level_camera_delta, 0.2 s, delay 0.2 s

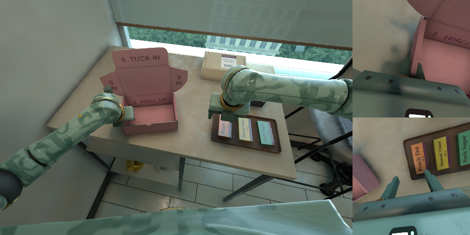R 162 463 324, 4 97 23, 98 1 -21, 67. L -214 546 379, -3 88 46, 100 -1 10, 9. Base. Camera 582, 0 82 57, 100 0 0

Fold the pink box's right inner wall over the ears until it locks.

R537503497494500500500 L505507496500491500496 B500500500
